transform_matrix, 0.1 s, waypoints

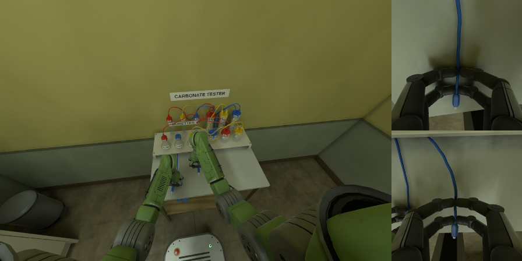R 520 -82 80, 0 -1 -100, 0 -100 1, 0, tips 19 -9 132, 18 5 132, -18 5 132, -18 -11 132. L 458 82 -3, 0 0 -100, -23 -97 0, 3, tips 18 12 130, 18 -7 130, -18 -9 131, -18 9 131. Base. Camera 112 -11 831, 68 -9 -73, -13 -99 0
right matrix: 1.000 -0.003 0.003 0.520 -0.003 -1.000 -0.005 -0.082 0.003 0.005 -1.000 0.080; gripper: 0.000; thumb: 0.019 -0.009 0.132; index: 0.018 0.005 0.132; middle: -0.018 0.005 0.132; ring: -0.018 -0.011 0.132
left matrix: 0.973 -0.231 -0.001 0.458 -0.231 -0.973 0.002 0.082 -0.002 -0.001 -1.000 -0.003; gripper: 0.003; thumb: 0.018 0.012 0.130; index: 0.018 -0.007 0.130; middle: -0.018 -0.009 0.131; ring: -0.018 0.009 0.131
base: 0.000 0.000 0.000

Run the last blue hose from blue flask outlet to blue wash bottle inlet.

right matrix: 1.000 -0.010 -0.001 0.519 -0.010 -1.000 -0.008 -0.082 0.000 0.008 -1.000 0.079; thumb: 0.019 -0.001 0.127; index: 0.018 -0.005 0.125; middle: -0.018 -0.006 0.125; ring: -0.018 0.001 0.125
left matrix: 0.975 -0.221 -0.003 0.458 -0.221 -0.975 0.003 0.082 -0.003 -0.003 -1.000 0.010; gripper: 0.000; thumb: 0.019 0.006 0.130; index: 0.018 -0.002 0.130; middle: -0.018 -0.008 0.131; ring: -0.018 0.008 0.131
